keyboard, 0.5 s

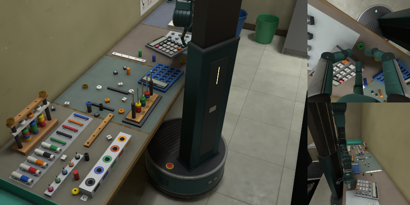R 220 931 1673, -2 100 -5, -41 -5 -91, 36, tips 0 -27 152, 23 13 152, -23 13 153. Base. Camera 1008, 0 63 77, 100 0 0

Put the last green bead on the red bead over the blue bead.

> d1 f3 s5 x1
